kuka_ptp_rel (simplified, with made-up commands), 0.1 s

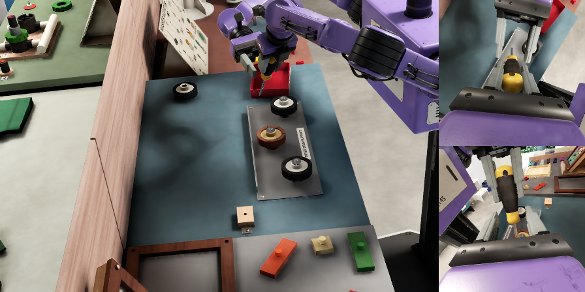R joints 118 77 56 114 149 75 -113, 411 -159 233, -17 95 -27, 98 17 0, 56. L joints 128 17 76 103 109 60 -17, 405 -122 263, 9 -49 -87, -99 -17 0, 35. Torso joints 695. Base. Camera 819 1413 1123, -13 -81 -57, -97 23 -10

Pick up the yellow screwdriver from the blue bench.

R: PTP_REL {A1 1.46, A2 1.68, A3 -0.15, A4 -0.37, A5 -3.32, A6 1.25, A7 2.91}
L: PTP_REL {A1 0.10, A2 -0.20, A3 0.01, A4 -0.30, A5 -0.02, A6 0.53, A7 -0.85}
L: GRIP(24.9)
